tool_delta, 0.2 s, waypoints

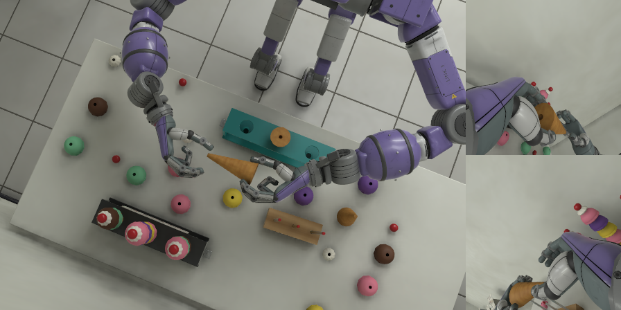R -75 1183 152, 93 0 -37, -37 0 -93, 45, tips 15 17 125, 24 76 126, 7 76 126, -10 40 66. L 37 1190 118, -91 6 41, 41 -1 91, 44, tips 15 -16 124, 24 -74 125, 6 -76 125, -11 -42 56. Base. Camera 2256, 0 99 13, 100 0 0

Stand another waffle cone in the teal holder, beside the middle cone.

R498499491500499500499t500500500i500500500m500500500r500500500 L490514507492484501485t501489499i499506499m500506498r500500500 B500500500
